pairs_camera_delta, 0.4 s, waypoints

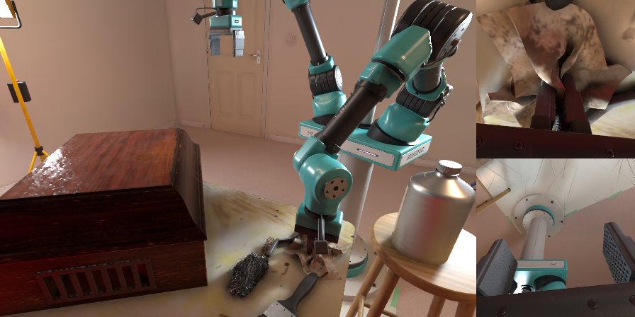R -39 -347 831, 1 90 43, -73 -29 62, 94. L 183 212 611, 0 91 42, -91 -18 39, 6. Camera 471, -1 -90 -43

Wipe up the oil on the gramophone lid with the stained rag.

L: position x=+0 y=+0 z=+0
